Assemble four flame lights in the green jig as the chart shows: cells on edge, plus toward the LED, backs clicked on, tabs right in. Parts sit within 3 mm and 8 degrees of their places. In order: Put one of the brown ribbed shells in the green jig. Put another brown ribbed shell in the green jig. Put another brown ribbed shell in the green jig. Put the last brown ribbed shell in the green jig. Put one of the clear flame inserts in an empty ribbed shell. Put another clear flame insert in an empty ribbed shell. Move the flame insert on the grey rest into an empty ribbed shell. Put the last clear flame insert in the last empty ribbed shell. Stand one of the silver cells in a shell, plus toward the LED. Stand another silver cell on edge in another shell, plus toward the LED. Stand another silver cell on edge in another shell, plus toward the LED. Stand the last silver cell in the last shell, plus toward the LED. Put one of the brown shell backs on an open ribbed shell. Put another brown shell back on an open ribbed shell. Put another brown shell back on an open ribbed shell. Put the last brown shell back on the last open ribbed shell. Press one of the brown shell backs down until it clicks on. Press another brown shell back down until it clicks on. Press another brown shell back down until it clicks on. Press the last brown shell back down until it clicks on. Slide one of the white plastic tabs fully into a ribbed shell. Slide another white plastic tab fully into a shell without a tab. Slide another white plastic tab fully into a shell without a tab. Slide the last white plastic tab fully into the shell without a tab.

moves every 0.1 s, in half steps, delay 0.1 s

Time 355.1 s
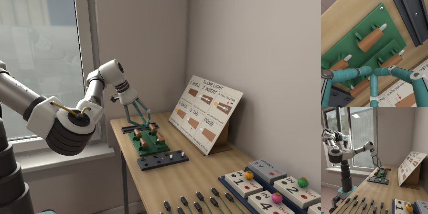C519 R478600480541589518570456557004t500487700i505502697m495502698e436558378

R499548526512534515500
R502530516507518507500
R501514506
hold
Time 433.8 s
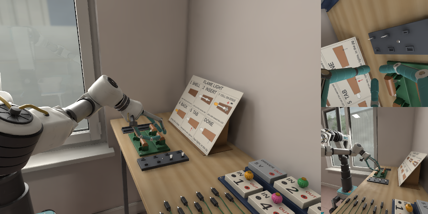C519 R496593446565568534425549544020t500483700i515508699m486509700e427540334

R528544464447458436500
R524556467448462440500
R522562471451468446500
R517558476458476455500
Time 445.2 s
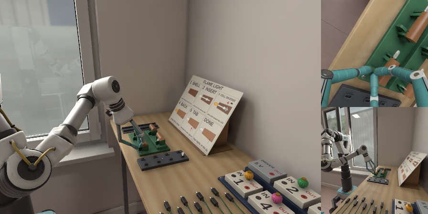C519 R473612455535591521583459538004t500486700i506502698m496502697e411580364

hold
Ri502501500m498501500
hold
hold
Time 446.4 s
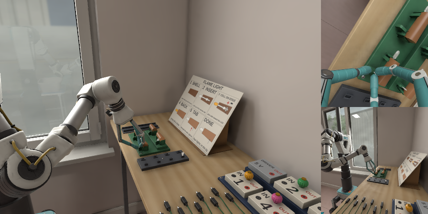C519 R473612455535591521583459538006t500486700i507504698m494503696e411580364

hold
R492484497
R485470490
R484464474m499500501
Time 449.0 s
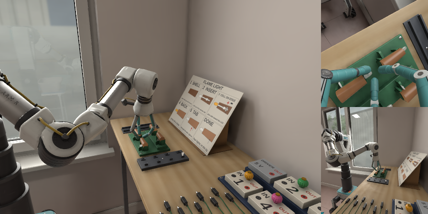C519 R472608472487593533564482575017t500485700i512507699m487507699e429567377

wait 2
R498514500
R500528498
R502528500
R504514501
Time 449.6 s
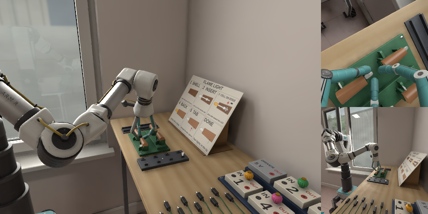C519 R473611472487593534564482575017t500485700i512507699m487507699e428568377

R504502503
R504498503
hold
Rt500500499
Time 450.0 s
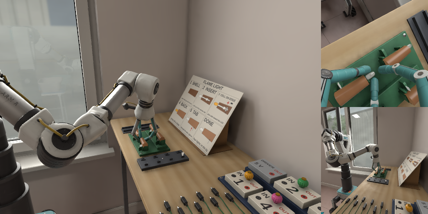C519 R474613472487593533564482575017t500485700i512507699m487507699e428568377

Rt500501499
hold
hold
R496498501
Rt500502499
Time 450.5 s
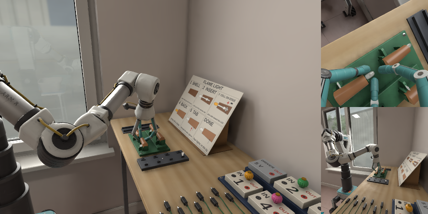C519 R474613472487593534564482575018t500484700i512507699m487507699e428568377

R494498499
R492498499t500502500
R492494499
R494480499
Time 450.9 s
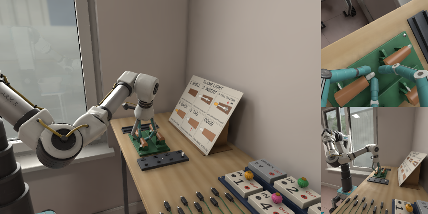C519 R473613472487593534564482575016t500486699i512507699m487507699e428568377

R494462499t500499500
R493450493497506496500
R492448483495512491500
R488458467490524483500
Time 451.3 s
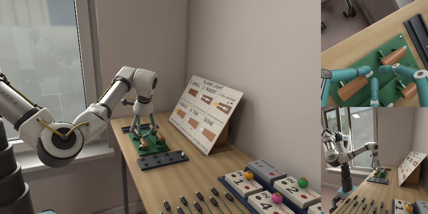C519 R473607471489594533565482574017t500485699i512507699m487507699e429567376

R484470452487534476500
R480484440486544470500
R479492434489548465500
R480502436491546465500
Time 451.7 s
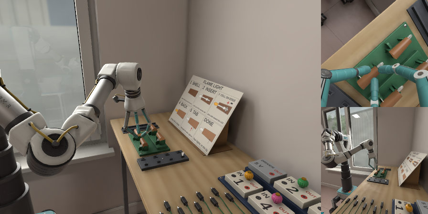C519 R472602461509596526576476560017t500485699i512507699m487507699e426568369

R480510442496542466500
R484518454496534472500
R488520467499526480500
R494514483
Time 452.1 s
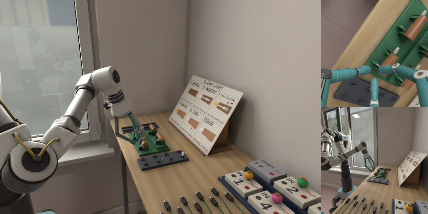C519 R471604451533593519583462542017t500485699i512507699m487507699e418573360

R495506493499506494500
R498500498
hold
hold
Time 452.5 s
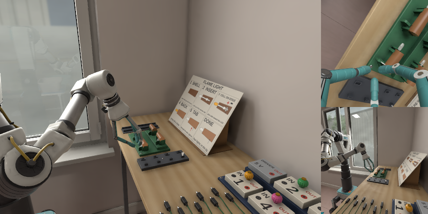C519 R470606449537591517583459538017t500485699i512507699m487507699e415574358

R504490499495486495500t500498500i502501500m499501500
R512482498490472487500
R524474495481452478500
R533470494474436471500
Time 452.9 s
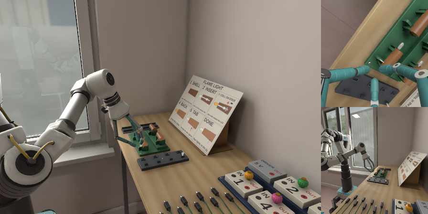C519 R472604449540590518577457548020t500483699i514508699m486508699e416573357

R539470491469424466500
R541476491465420462500
R543484490461420461500
R543490490458420459500
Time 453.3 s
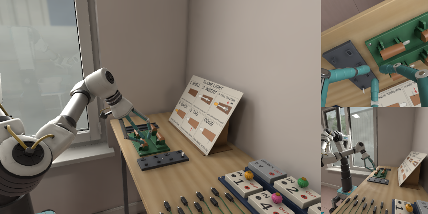C519 R480599447549585521538458582020t500483699i514508699m486508699e421564349

R545496490456422457500
R543500490454424456500
R543500490450426454500
R543500492448428454500
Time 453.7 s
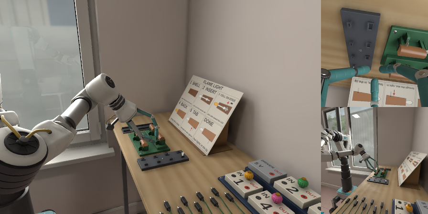C519 R489599446560577524487480597020t500483699i514508699m486508699e423556342

R543502492446430455500
R545502490443432453500
R545502490441434451500
R545502490439438452500
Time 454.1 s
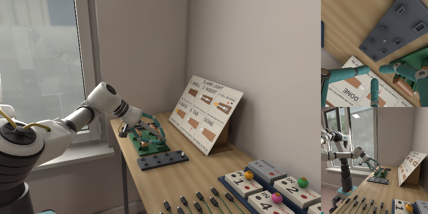C519 R498599444569567527448520583020t500483699i514508699m486508699e424549338

R543506492437440452500
R543510492435444452500e509474491
R543518490435446450500e509480495
R543526490435450450500
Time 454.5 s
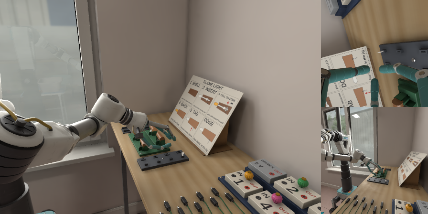C519 R506600443577557530436563545020t500483699i514508699m486508699e426545336

R541534491437454454500
R537538493440460455500
R530536496449468464500
R522530497462476473500
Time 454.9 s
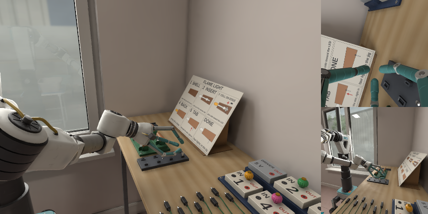C519 R514605441583546532451587500020t500483699i514508699m486508699e427544336

R512516498478486483500
hold
hold
hold
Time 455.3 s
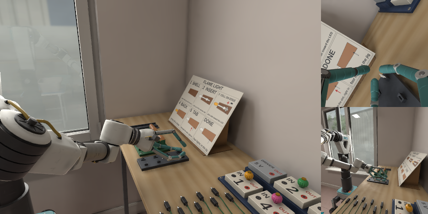C519 R517608441585542533461591484020t500483699i514508699m486508699e428545338

R498510500
R500520500
R498518500
R498508502
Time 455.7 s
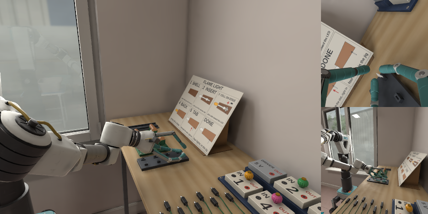C519 R517611441585542533461591484020t500483699i514508699m486508699e427546338

hold
hold
Rt500502500i498499500m502499500
Ri496498499m504498499
Ri496498499m504498499
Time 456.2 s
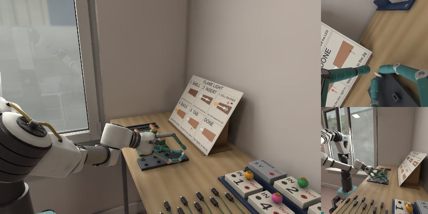C519 R517611441585542533461591485018t500484699i513508699m487508699e427547339

Rt500502501i496498499m504497499
Rt500502500i497498499m503498499
Ri497498499m503498499
Ri497498499m503498499
Ri497498499m503498499
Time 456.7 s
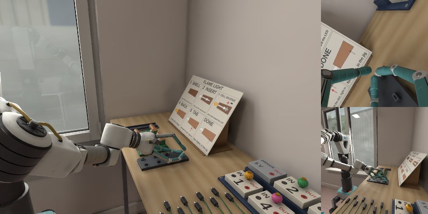C519 R517611441585542533461591484008t500487699i508505698m492505698e427547339

Ri497498499m503498499
hold
Ri497499499m503499499
Ri497499500m503500500
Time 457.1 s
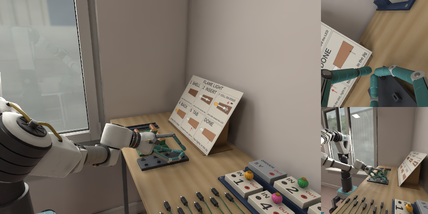C519 R517611441585542533461591485004t500487699i506503697m495502697e427547339

Ri497500500
R498494500m504500499
R494474503i495499498m505500498
R489448506
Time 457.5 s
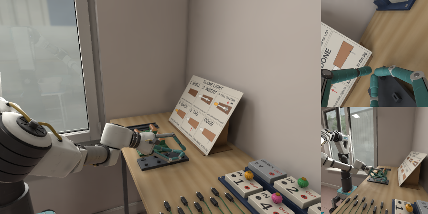C519 R517611441585542533461591484004t500487699i506503698m495503698e427547339

R472418518
R452396533e511464489
R437380543502502502500e515462494
R427374546504504503500
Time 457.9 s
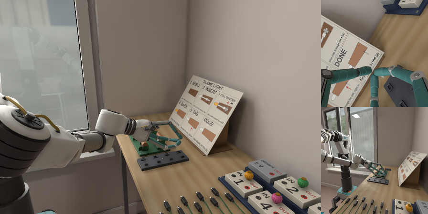C519 R512597444585542533461591485003t500487699i505503698m495503697e428543337

R426380548516510512500
R428394548531518522500
R435422545547530534500
R446448537558538543500
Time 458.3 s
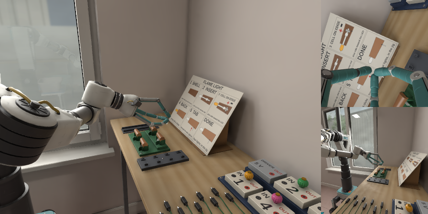C519 R500578452583546532452588499003t500487699i505503698m495503697e432539339

R456472532565546548500
R463484527567550550500
R465492525567556550500
R465492525565558550500e501536540
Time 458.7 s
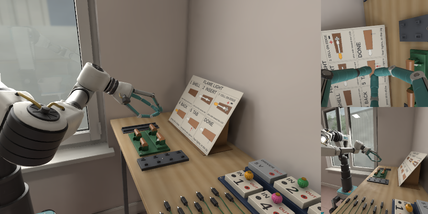C519 R492574457577557530436563545003t500487699i505503698m495503697e433543345

R467494525563562548500e502538544
R467492526563564548500
R467494526561566548500
R467492526559568547500
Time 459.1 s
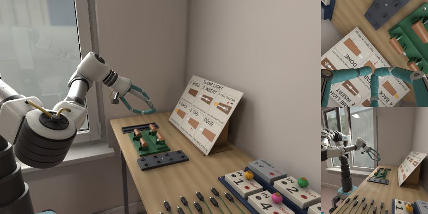C519 R486574461569567527448519583003t500487699i505503698m495503697e434550354

R467494525554570545500
R467494525552572546500
R467494526550576544500
R467494526548578544500
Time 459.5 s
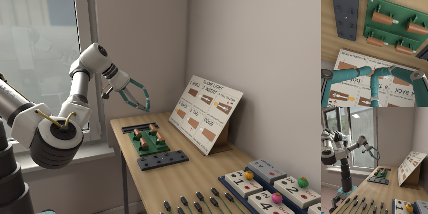C519 R480573465559577525488478597003t500487699i505503698m495503697e432560367

R467494526544580543500e490532578
R467494526542580543500e511498553
R469498524540582541500e528472529
R467506525537582539500e532464514
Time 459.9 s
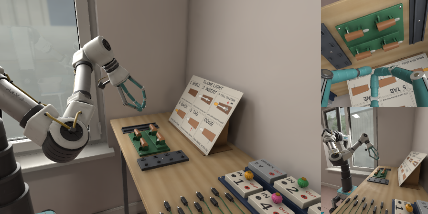C519 R474573470548585521540457581003t500487699i505503698m495503697e431566381

R463534525531576534500e519476504
R457562526524566529500e507490493
R455596524517546520500e504490469
R456618518510526513500e500494456
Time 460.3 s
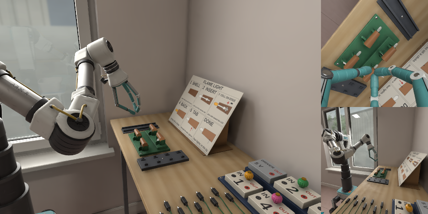C519 R467581474539590517578458547003t500487699i505503698m495503697e435561383

R459630513505512505500e486512457
R463628511
R473608512
R487580510
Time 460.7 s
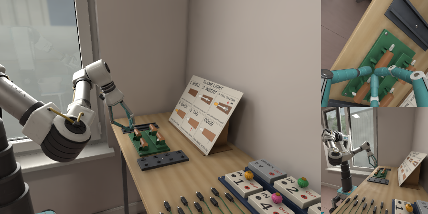C519 R460603476537591516583459539003t500487699i505503698m495503697e433563378

R495546507
R499520504
hold
hold
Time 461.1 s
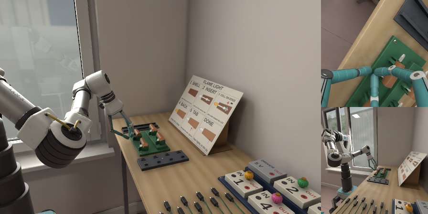C519 R460612477537591517583459539003t500487699i505503698m495503697e429567377

hold
R500498500500496500500
R500498500500492500500
R502496500500490500500
R502498500500490500500
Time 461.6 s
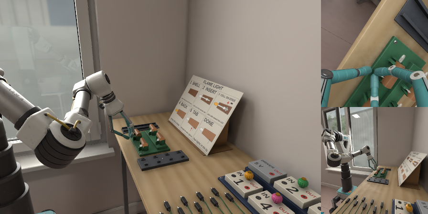C519 R460612477537591518582459541003t500487699i505503698m495503697e429567376

R504498501500490500500
R504498501500490500500
R504498501
R504498503500496500500
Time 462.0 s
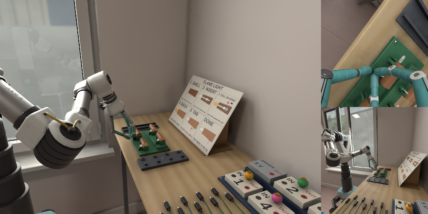C519 R461612477535591520579459546003t500487699i505503697m495503697e430565374

hold
hold
hold
hold
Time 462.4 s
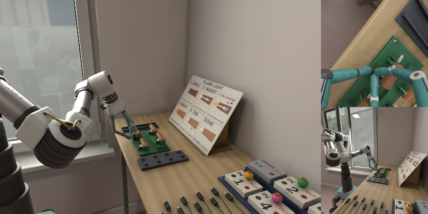C519 R462612478535591520579460547003t500487699i505503697m495503697e430565374

R494498497
R487498496
hold
hold
R496498501
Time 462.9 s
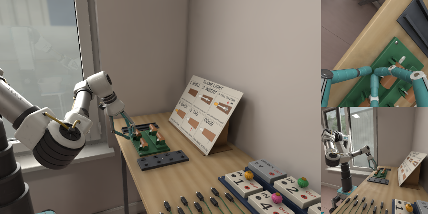C519 R460612477535591520579459547003t500487699i505503697m495503697e430565374

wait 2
R500498502500502500500
R504498501
R506496503
R504496503500502500500
